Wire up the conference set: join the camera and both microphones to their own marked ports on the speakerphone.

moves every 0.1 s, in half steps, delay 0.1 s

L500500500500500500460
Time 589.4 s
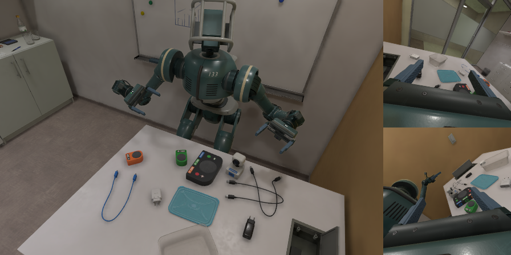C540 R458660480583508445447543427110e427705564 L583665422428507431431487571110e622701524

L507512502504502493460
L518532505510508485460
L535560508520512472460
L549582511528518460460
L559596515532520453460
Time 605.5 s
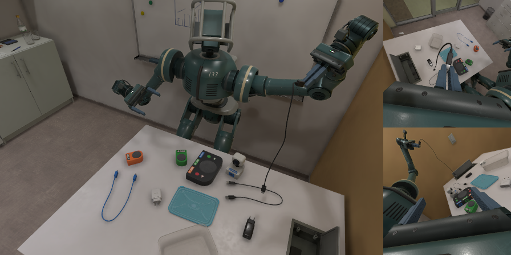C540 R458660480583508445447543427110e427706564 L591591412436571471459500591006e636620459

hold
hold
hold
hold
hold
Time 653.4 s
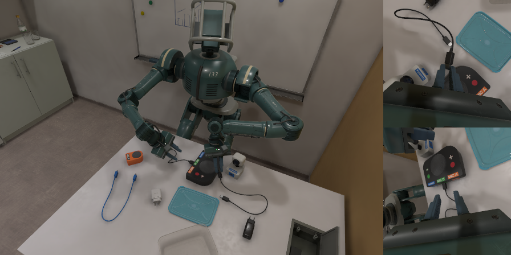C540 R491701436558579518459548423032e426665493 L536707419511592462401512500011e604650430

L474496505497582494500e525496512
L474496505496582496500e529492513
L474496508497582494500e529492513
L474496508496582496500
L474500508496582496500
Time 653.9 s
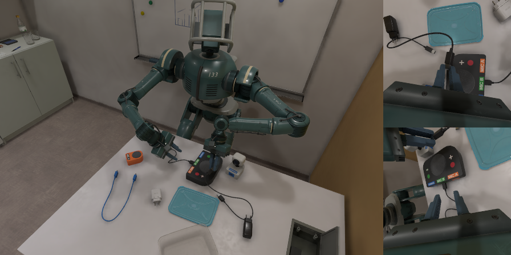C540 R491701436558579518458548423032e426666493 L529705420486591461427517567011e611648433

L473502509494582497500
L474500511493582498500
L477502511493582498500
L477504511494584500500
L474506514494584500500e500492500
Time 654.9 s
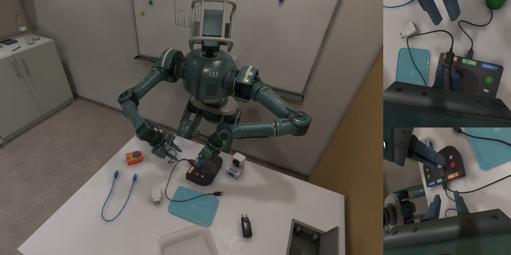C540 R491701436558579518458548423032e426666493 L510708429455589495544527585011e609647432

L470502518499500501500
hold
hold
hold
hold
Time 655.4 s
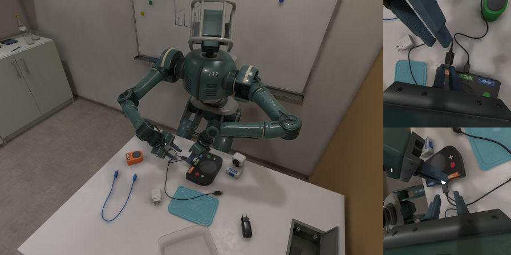C540 R491701436558579518458548423032e426666493 L503708433454589495545528585011e601648429

R513510502
R527518505
R532526508
R527528508
R520526509
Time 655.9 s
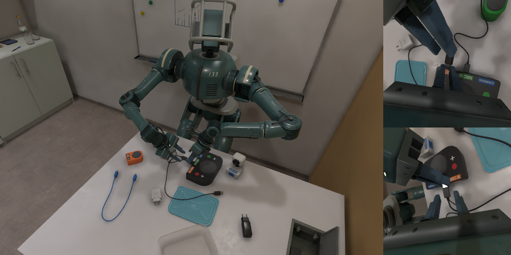C540 R496705437558579518458548423032e427667493 L503708433454589495545528585011e601649429

R511522509
R504514507
hold
hold
R500498500500500500468
hold
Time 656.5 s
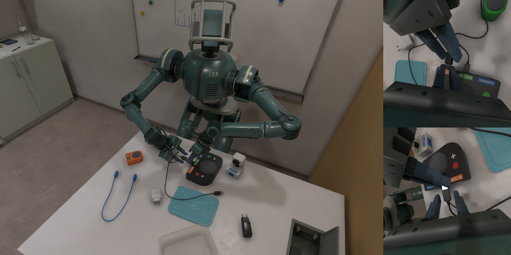C540 R498709439558579518458548423032e428670494 L503708433454589495545528585011e601648429

hold
hold
hold
hold
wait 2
L500500500500500500510
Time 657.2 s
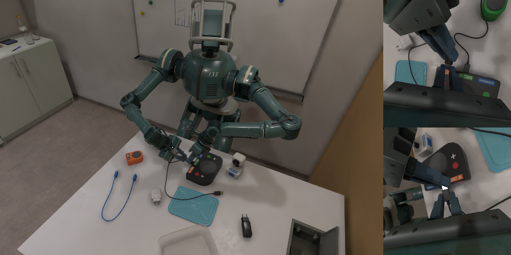C540 R498708439558579518458548423015e428670494 L503708433454589495545528585011e601648429

L500500500500500500509
hold
hold
L511502492
L533502482
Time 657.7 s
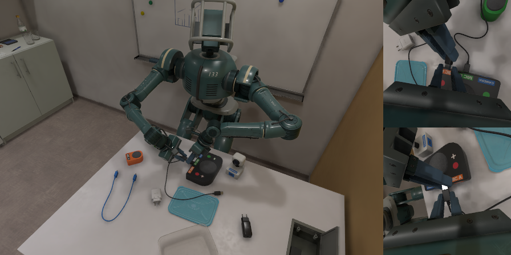C540 R498708439558579518458548423015e428670494 L503708433454589495546528585020e601648429

R497504500494500503500 L560504473511502503494
R492514500483500511500 L583508471531506515500
R483534502466500522500 L595512467546508525500
R474556502448500530500 L597512465552508531500
R474562502447500529500 L583512471546506528500
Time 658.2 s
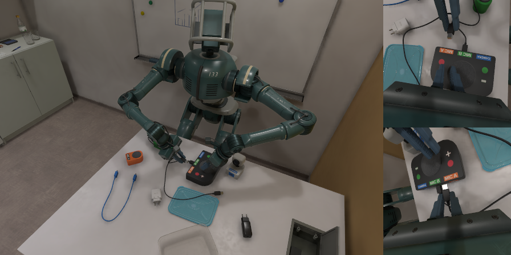C540 R495713439549587503454529416015e424670496 L522710426445581517546513588014e620650439

R480554502459500520500 L563512479535504522500
R489536503476500512500 L540510487522502515500
R496518501 L517504495
hold
hold
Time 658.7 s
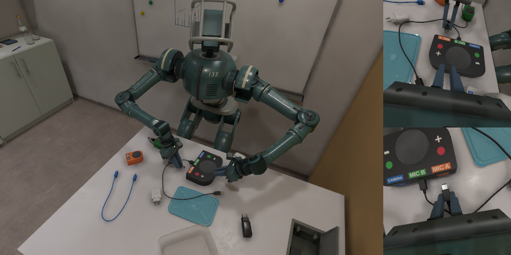C540 R492723440537591480452500412015e418673504 L534713421434567535547500588014e627653445

hold
hold
R501502499 L497506500497500494500
R504506496 L496512499493500487500
R507510496 L493518496489500480500
R507510496 L492522494486500477500
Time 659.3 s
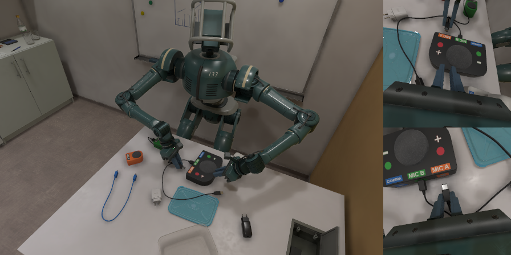C540 R493724439537591480452500412015e419673504 L534714421439572533547500588014e626653444

R507510496 L492520494488500479500e479490481
R507508496 L496516496490498484500
L497514497
L500516500500500497500
L500516500
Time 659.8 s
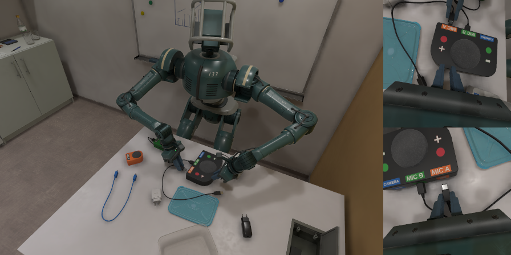C540 R494726438537591480452500412015e420674503 L532719420449582526546500589014e622652441

L500514500
hold
R499502499
L499512501499500499500
hold
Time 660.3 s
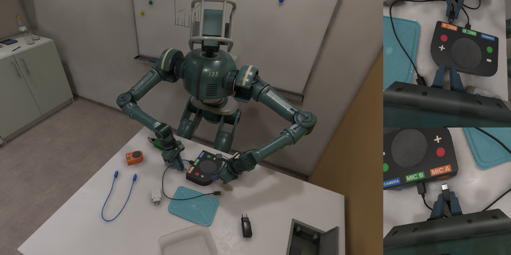C540 R494726438537591480452500412015e420674503 L532720420449582527547500588015e622652441

hold
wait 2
R510500493
R519500488
R521500488
R516500490
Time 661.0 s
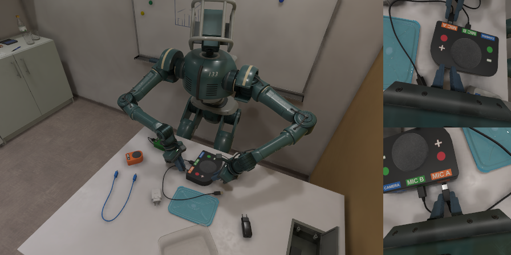C540 R496726437537591480452500412015e422674501 L532720420449582527547500588015e622652441

R511500495
R509500495
R507502496
L499512501
hold
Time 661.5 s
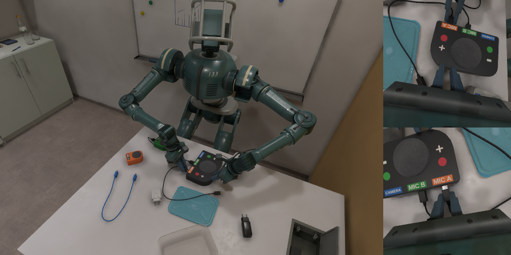C540 R498726436537591480452500412015e424674499 L532720420449582527547500588015e622652441

hold
R513502493499500499500 L497514503500500500500
R520502489497500497500 L496514504
R521502488 L491514505501500501500
R523502486497500494500 L486514508
R526502486496500493500 L483514511500500503500
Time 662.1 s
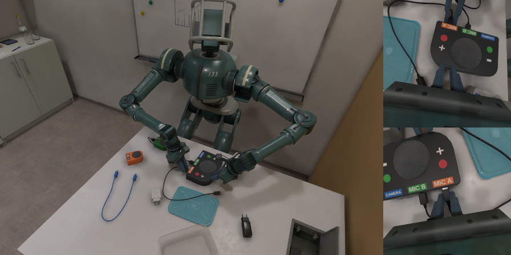C540 R499726435537591480452500412015e425674498 L532720420449582527547500588015e622652441

R524502485495500491500 L479514512501500504500
hold
R526502486
hold
hold
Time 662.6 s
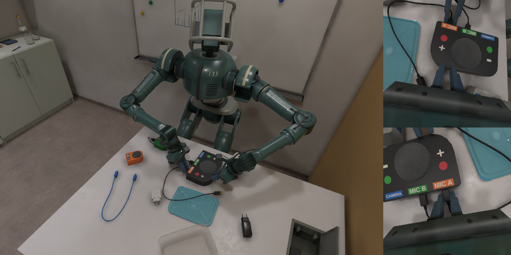C540 R500726435539590480453500412015e425675498 L532720420449581528547500588015e622653441

R521502488496500496500 L483514511500500503500
R516502490497500497500 L487514510
R513500493499500499500 L491514505500500503500
R507500496500500500500 L496514504501500501500
R501500499500500503500 L497514503499500499500
R496500501501500504500 L499512501
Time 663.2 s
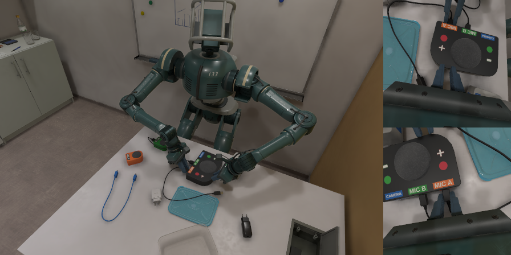C540 R500726435538590480453500412015e425675498 L532720420449582527547500588015e622653441

R494500503
hold
hold
R497500500
R497500500500500500512
hold
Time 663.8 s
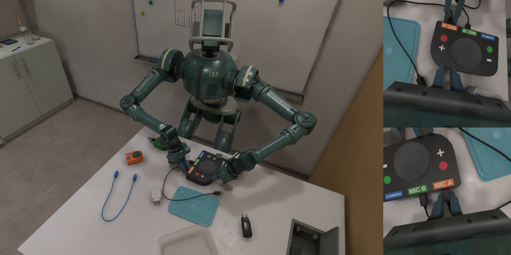C540 R500726435537591480453500412015e425674498 L532720420449582527547500588015e622652441

R500502500
hold
R500500500 L499510501
R490490504 L499492501
R481478510 L501470499499496499521
